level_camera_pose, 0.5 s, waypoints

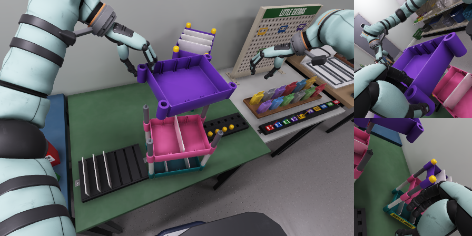R 318 328 467, 0 100 0, -89 0 46, 31, tips 13 18 104, 18 61 105, 3 61 105. L -63 273 353, 17 99 -3, -98 17 -5, 19, tips 17 -27 104, 19 -62 106, 3 -55 104. Base. Camera 1437, 8 79 61, 99 -11 0
R580582367500600500411500546031t500500500i500500500m500500500 L484568338517599497402517495019t500500500i500500500m500500500 B500500500

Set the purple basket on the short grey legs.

R579582367500600500411500546031i501500500 L486582337518598491404519520004t501473488i499517496m501514493
